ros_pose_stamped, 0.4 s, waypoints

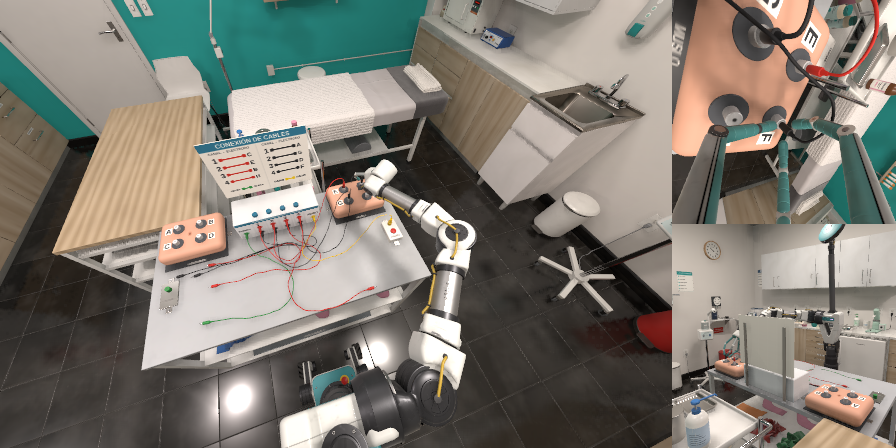R 897 -383 124, 62 0 -78, 78 -7 62, 28, tips 0 -19 199, 19 9 199, -19 9 199. Base. Camera 146 -28 975, 53 -15 -84, -27 -96 0
pose: {position: {x: 0.8973, y: -0.3828, z: 0.1236}, orientation: {x: 0.691, y: 0.643, z: 0.242, w: 0.224}}
gripper: {position: 0.0280}
thumb: {thumb_x: 0.0000, thumb_y: -0.0193, thumb_z: 0.1995}
index: {index_x: 0.0188, index_y: 0.0092, index_z: 0.1990}
middle: {middle_x: -0.0188, middle_y: 0.0094, middle_z: 0.1990}
base: {forward: 0.0000, left: 0.0000, turn_left: 0.000}

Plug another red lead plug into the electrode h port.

pose: {position: {x: 0.8734, y: -0.3785, z: 0.1530}, orientation: {x: 0.683, y: 0.657, z: 0.230, w: 0.220}}
gripper: {position: 0.0261}
thumb: {thumb_x: 0.0000, thumb_y: -0.0192, thumb_z: 0.1995}
index: {index_x: 0.0171, index_y: 0.0100, index_z: 0.1991}
middle: {middle_x: -0.0171, middle_y: 0.0091, middle_z: 0.1989}
